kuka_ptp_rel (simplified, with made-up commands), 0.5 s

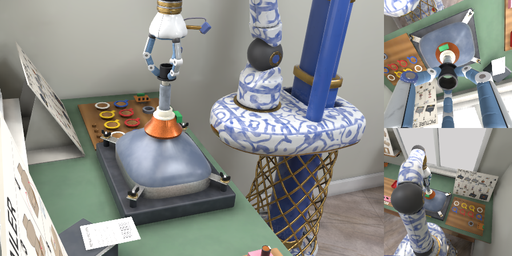R joints -9 11 14 94 -2 75 -16, 447 157 323, -1 1 -100, 77 64 0, 29, tips 0 -24 146, 19 11 146, -19 11 146. Torso joints 495. Base. Camera 819 1152 711, -37 -81 -46, -92 38 8

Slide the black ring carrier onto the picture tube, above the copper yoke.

PTP_REL {A1 0.04, A2 0.57, A3 -0.08, A4 1.73, A5 -0.15, A6 -2.29, A7 -0.02}
GRIP(14.9)
